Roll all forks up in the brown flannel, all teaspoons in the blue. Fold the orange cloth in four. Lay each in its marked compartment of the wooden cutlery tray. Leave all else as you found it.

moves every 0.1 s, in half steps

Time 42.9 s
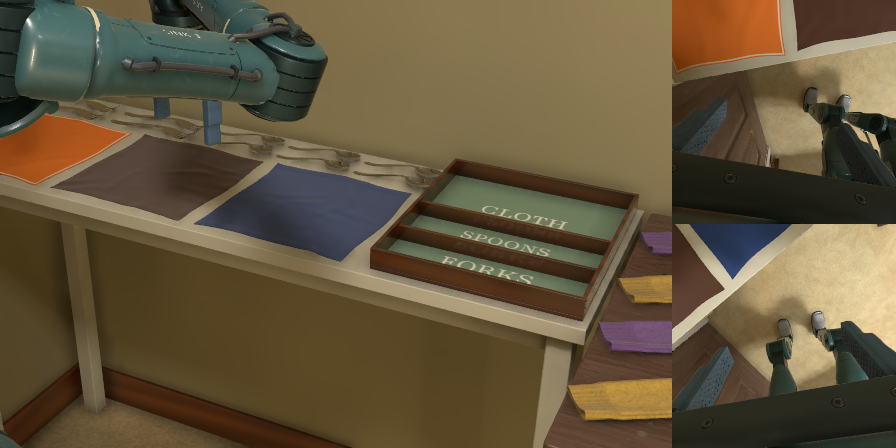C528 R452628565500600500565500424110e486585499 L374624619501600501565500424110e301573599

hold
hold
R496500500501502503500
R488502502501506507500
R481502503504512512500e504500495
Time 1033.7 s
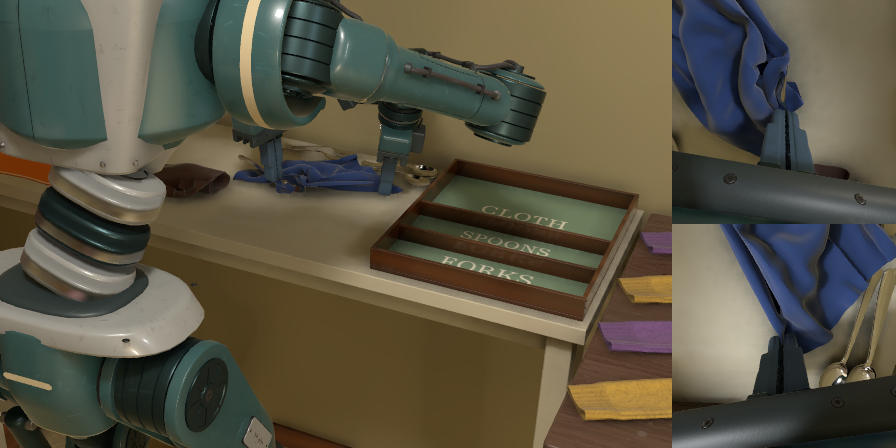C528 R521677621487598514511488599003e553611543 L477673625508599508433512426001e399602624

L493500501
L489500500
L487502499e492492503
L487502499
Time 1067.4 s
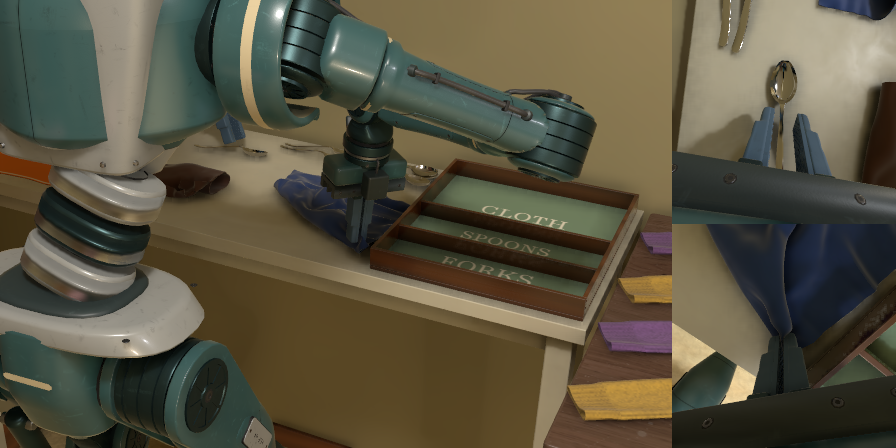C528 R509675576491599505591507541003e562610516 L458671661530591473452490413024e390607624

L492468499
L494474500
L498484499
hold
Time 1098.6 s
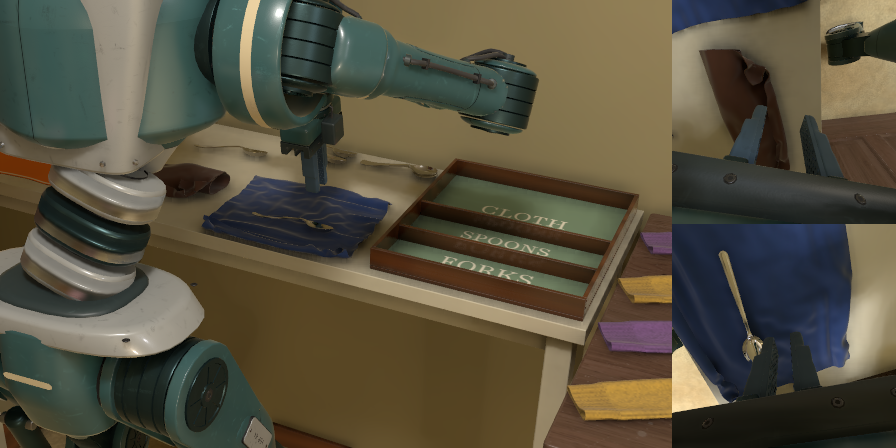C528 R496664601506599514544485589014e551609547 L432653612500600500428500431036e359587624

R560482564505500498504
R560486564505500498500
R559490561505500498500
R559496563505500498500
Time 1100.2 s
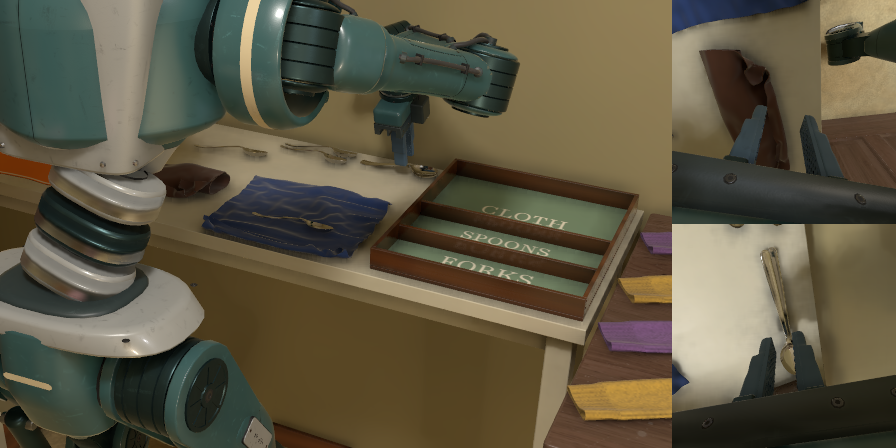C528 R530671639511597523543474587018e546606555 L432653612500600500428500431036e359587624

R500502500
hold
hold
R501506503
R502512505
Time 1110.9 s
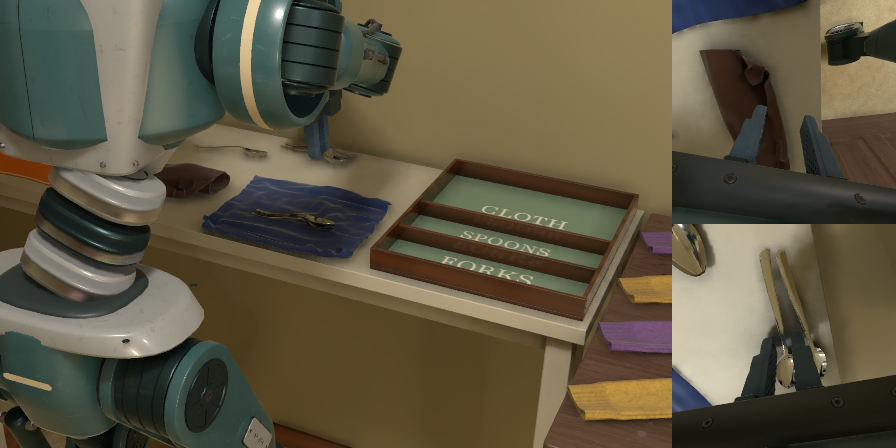C528 R494676656508599513551485585016e511608577 L432653612500600500428500431036e359587624

hold
R499500502500500500497
hold
R500500500500500500497
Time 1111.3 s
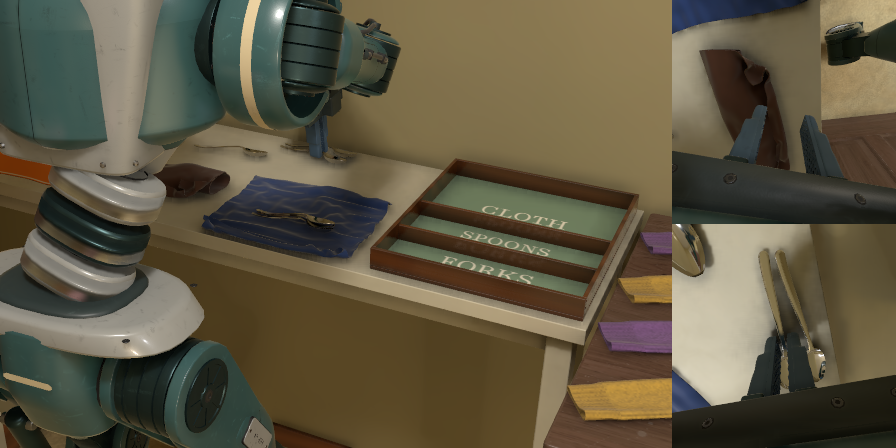C528 R494676656508599513551485585009e510608578 L432653612500600500428500431036e359587624

hold
hold
hold
R498500499500500500497
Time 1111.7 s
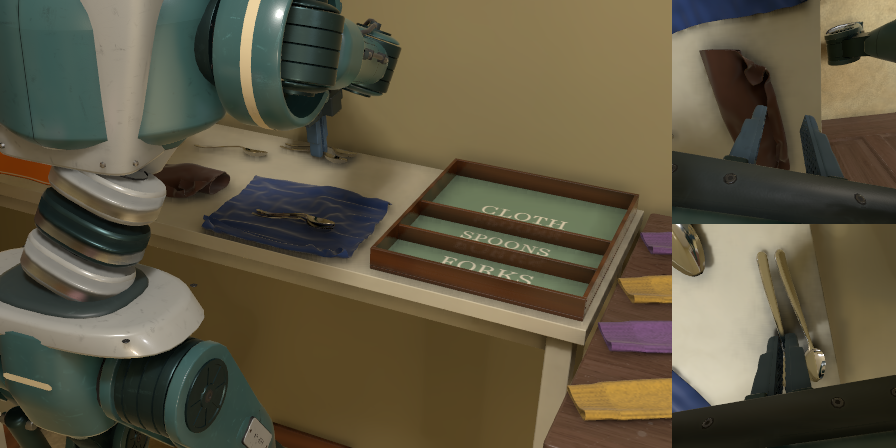C528 R494676656508599513551485585005e510608578 L432653612500600500428500431036e359587624

hold
hold
R502500501500500500505
hold
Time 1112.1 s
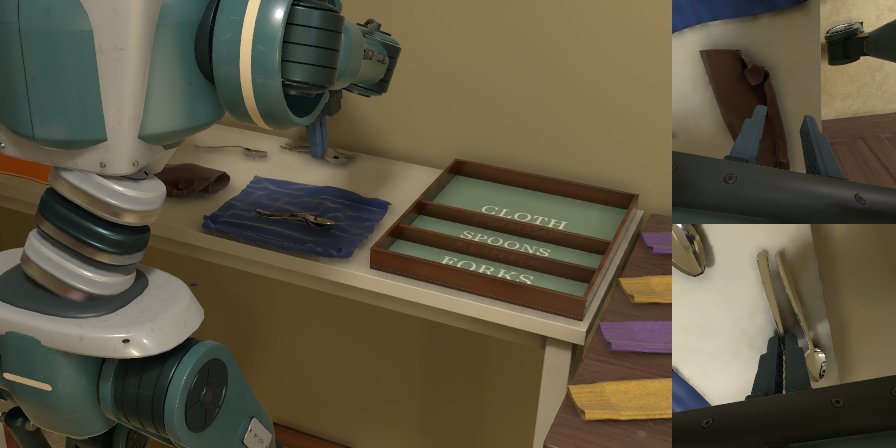C528 R494676656508599513551485585004e510608578 L432653612500600500428500431036e359587624

R500500500
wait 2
R499488497
R498476495
R498466495
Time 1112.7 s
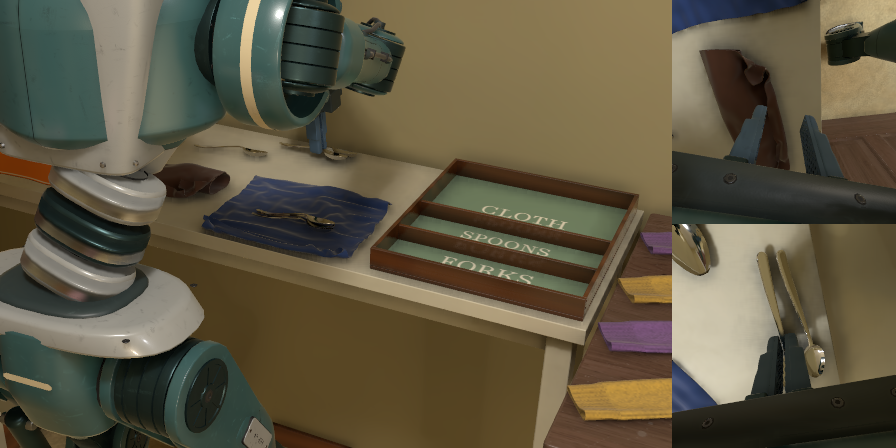C528 R494674655508599513551485585005e512608577 L432653612500600500428500431036e359587624

R497462490
R494464482501500498500e532488491
R494472472503498499500e543490485
R494478452503494499500
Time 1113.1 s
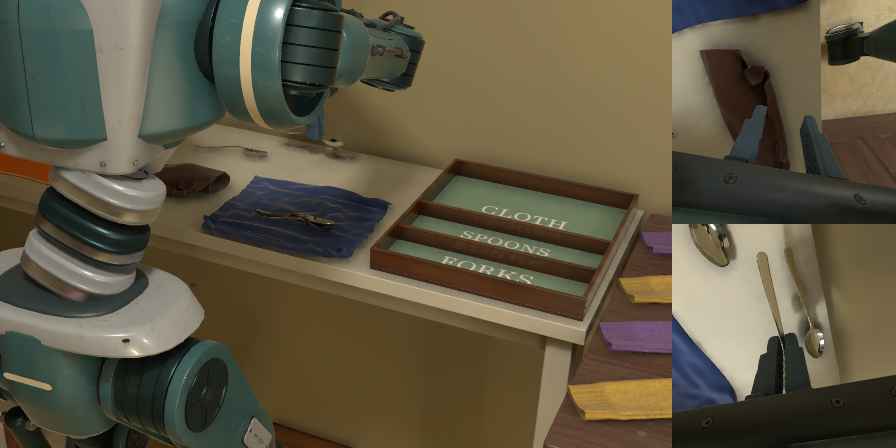C528 R493666652509599515550483585005e520605575 L432653612500600500428500431036e359586624

R495478433503494499500
R497482419503492497500
R495484412505492498500
R493490411505494498500
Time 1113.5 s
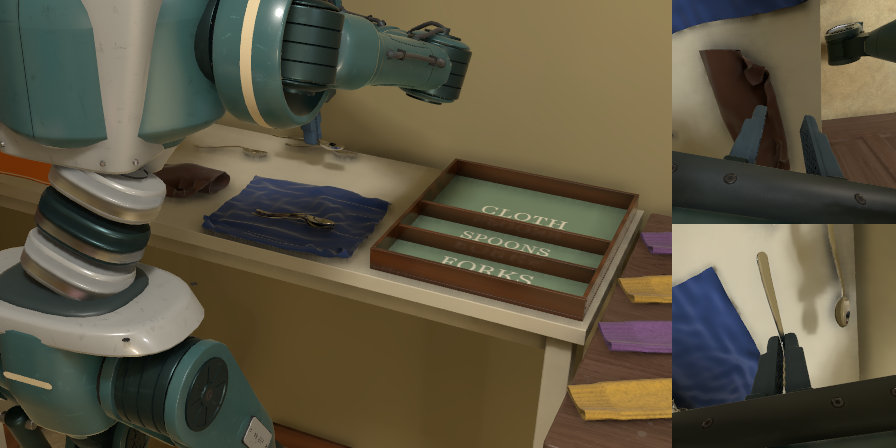C528 R492662635509598519545478587005e534607566 L432653612500600500428500431036e359586624

R493494413503496497500
R493502413503498497500
R492506408503500497500e536508459
R490512403505500498500e533510457
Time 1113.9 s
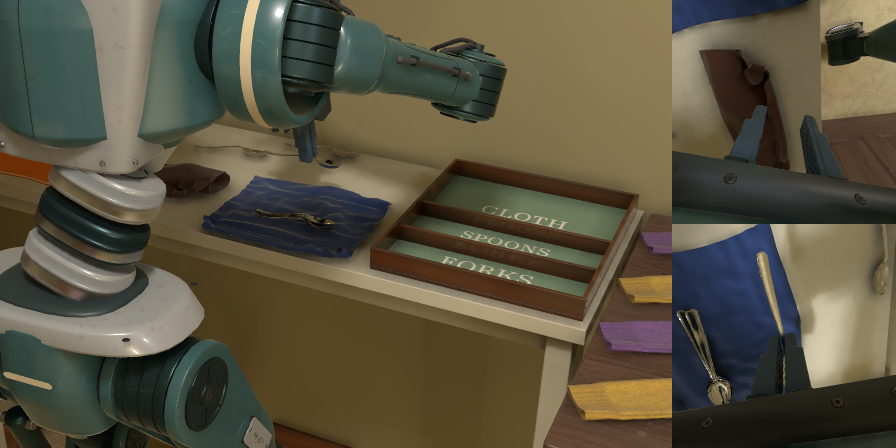C528 R491661618511597523543475587005e544609556 L432653612500600500428500431036e359587624

R489516405505500498500e528514458
R491520412505500498500
R492520425503500497500
R493518449
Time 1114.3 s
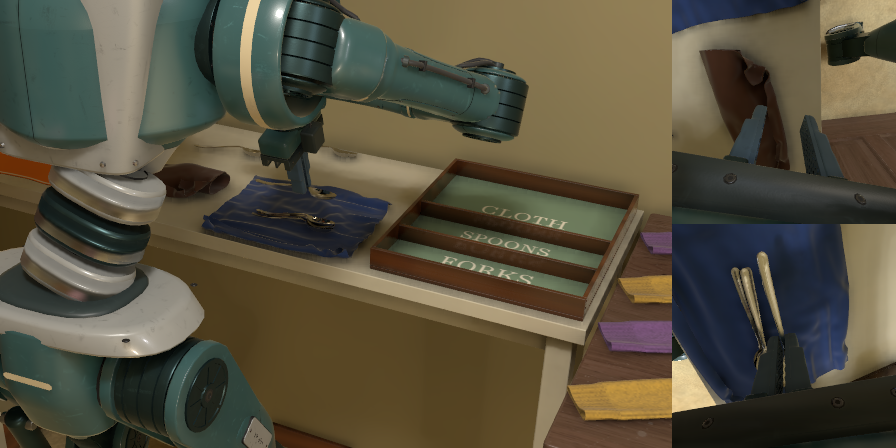C528 R489665596513595528542469585005e549613547 L432653612500600500428500431036e359587624

R496516472500500500500
R500518489
R501518498
R500518500
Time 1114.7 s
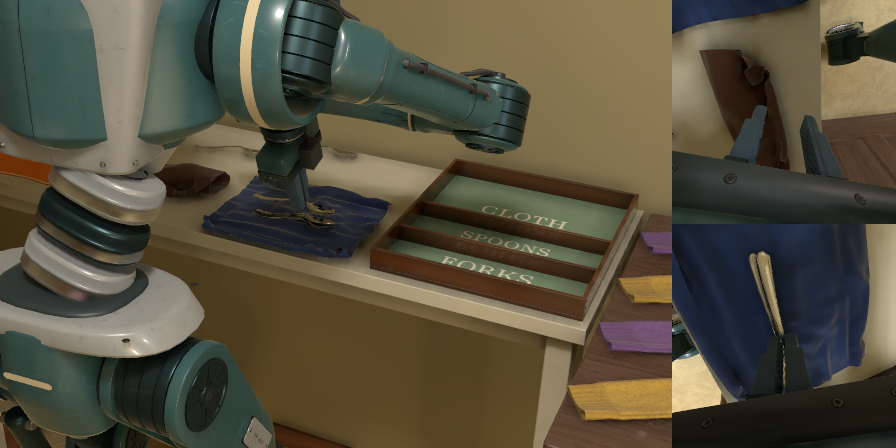C528 R488669592513595528542469585005e549615545 L432653612500600500428500431036e359587624

R498516499
R500512500
R500508500
hold
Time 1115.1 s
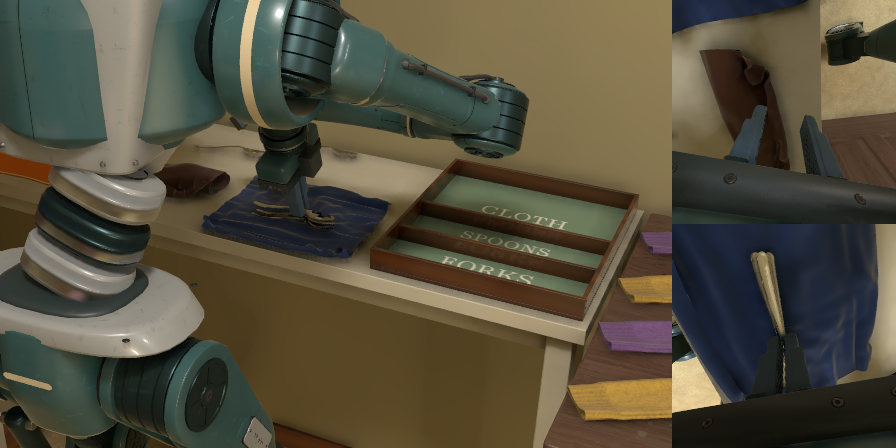C528 R488672592513595528542469585005e549616545 L432653612500600500428500431036e359587624

hold
hold
hold
R499500502500500500510
R499500502500500500507
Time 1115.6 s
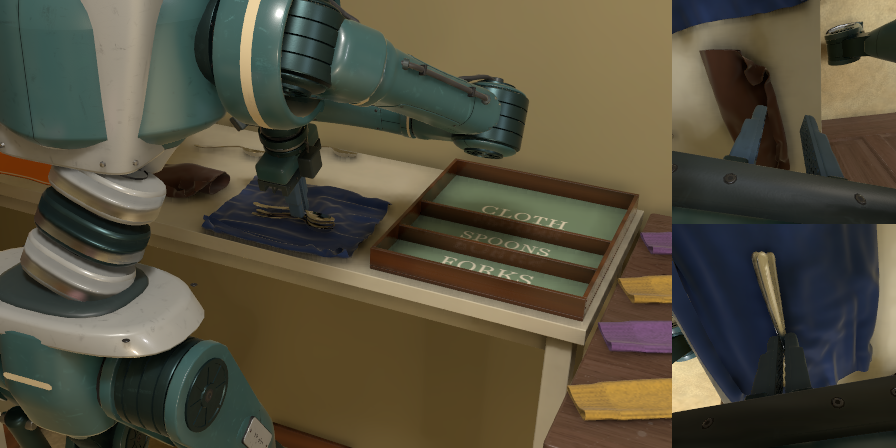C528 R488672592513595528542469585005e549616545 L432653612500600500428500431036e359587624

hold
hold
hold
hold
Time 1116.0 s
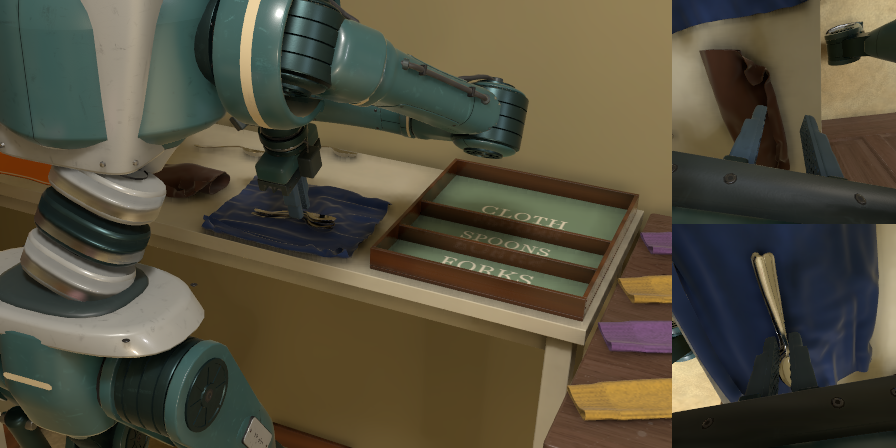C528 R488672592513595528542469585012e549616545 L432653612500600500428500431036e359587624

R501492498
R501484498
R501476498
R499472497
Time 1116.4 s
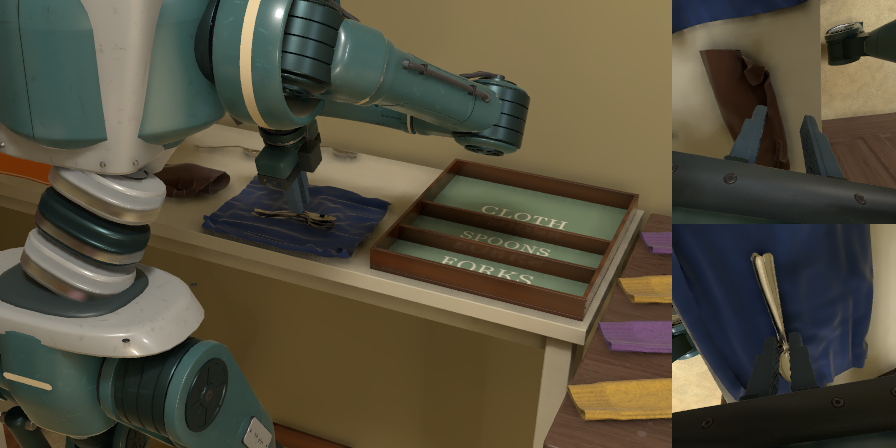C528 R488669592513595528542469585012e549615545 L432653612500600500428500431036e359587624

R499476497
R498482499
R500490500
hold
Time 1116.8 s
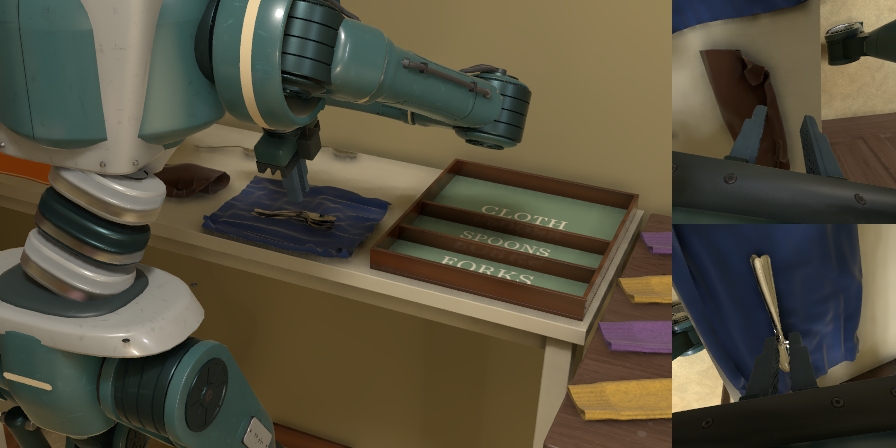C528 R488665592513595528542469585012e549613546 L432653612500600500428500431036e359587624

hold
R502498512
R503496525501500498503
R505494545501498498500
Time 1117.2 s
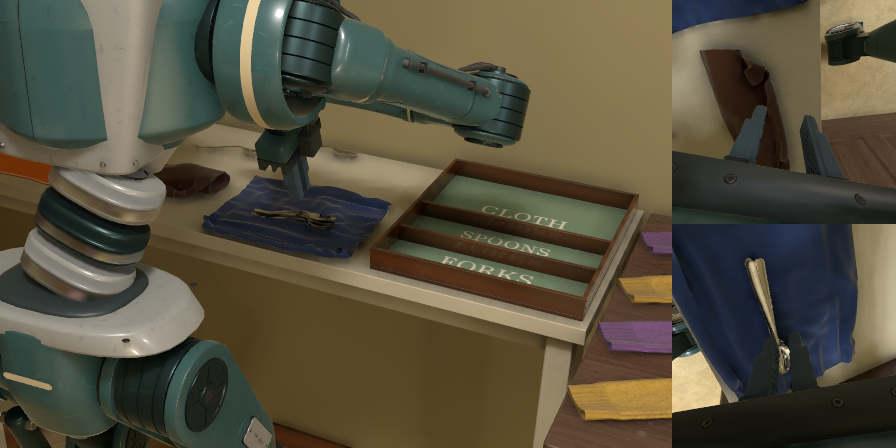C528 R488664593513595528542469585012e549613547 L432653612500600500428500431036e359587624

R507492561
R511490574
R512490583502498501503
R510492586e481480535
